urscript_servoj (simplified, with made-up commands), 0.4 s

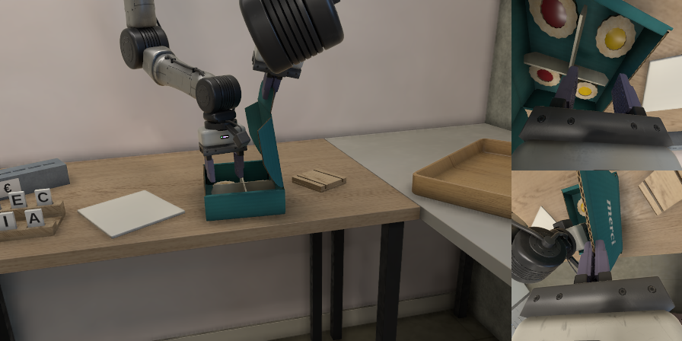R joints 9 32 -59 123 41 -81 -7, 237 -51 1047, -13 39 -91, 93 -26 -24, 2. L joints -1 12 -73 91 3 -78 -22, 138 -23 874, 1 -2 -100, -100 9 -1, 52. Torso joints 652. Base. Camera -139 -894 1181, 35 88 -32, 92 -39 -4
right: servoj([0.1628, 0.5540, -1.0276, 2.1391, 0.7130, -1.4080, -0.1235])
right: rq_move(249)
left: servoj([-0.0132, 0.2063, -1.2806, 1.5881, 0.0450, -1.3637, -0.3869])
left: rq_move(115)
set_torso([0.652])
set_base([0.000, 0.000, 0.0000])

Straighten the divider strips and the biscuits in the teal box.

right: servoj([0.1619, 0.5549, -1.0265, 2.1378, 0.7170, -1.4049, -0.1257])
right: rq_move(254)
left: servoj([0.0278, 0.2088, -1.3360, 1.5845, 0.0833, -1.3833, -0.5131])
